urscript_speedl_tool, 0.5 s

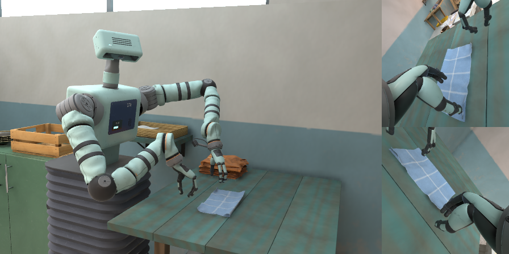R -7 459 1272, -9 100 2, 96 9 -27, 19, tips 13 24 105, 18 55 105, 3 56 105. L 120 445 1434, -4 100 6, -45 -7 89, 66, tips 13 0 105, 18 -79 105, 3 -79 105. Base. Camera 1324, 0 16 99, 100 -3 0

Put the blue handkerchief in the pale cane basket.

speedl(in_tool([-0.009, -0.005, -0.017, -0.08, -0.02, -0.08]), a=5) # right
rq_move(195) # right
set_thumb([0.000, 0.000, 0.000]) # right
set_index([0.000, 0.000, 0.000]) # right
set_middle([0.000, 0.000, 0.000]) # right
speedl(in_tool([0.011, -0.058, 0.000, 0.05, -0.04, 0.59]), a=5) # left
rq_move(46) # left
set_thumb([0.000, 0.000, 0.000]) # left
set_index([0.000, 0.000, 0.000]) # left
set_middle([0.000, 0.000, 0.000]) # left
set_base([0.000, 0.000, 0.000])
